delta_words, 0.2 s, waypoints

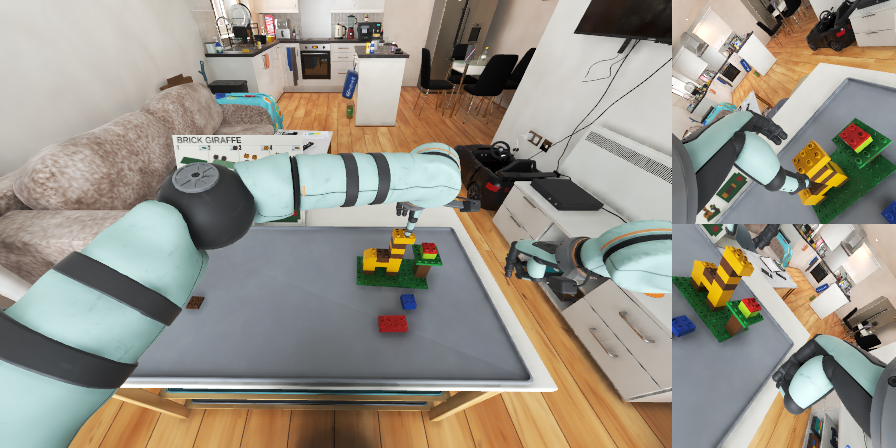R 359 394 271, 0 100 1, -10 -1 99, 0, tips 17 37 68, 14 40 104, 5 37 62. L 157 349 380, 1 100 0, -8 0 -100, 55, tips 13 -5 104, 16 -73 105, 3 -73 105. Base. Head 0 31. Camera 553, 0 68 73, 100 0 0

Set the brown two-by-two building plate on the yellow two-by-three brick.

R right 0t500500500i500501501m500500500 L up 3 tipaway 0 open 1t500501500i501500500m500499500 B500500500
